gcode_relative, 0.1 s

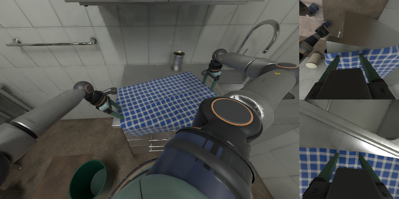R 152 -745 930, -8 -16 -98, -89 45 0, 65. L 430 -188 926, -19 -38 -91, 90 -44 -1, 63. Head -48 48. Camera 93 -59 1396, 45 -50 -74, -74 -67 0

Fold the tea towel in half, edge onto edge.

T1 G91 G1 X-0.1 Y0.0 Z-1.2
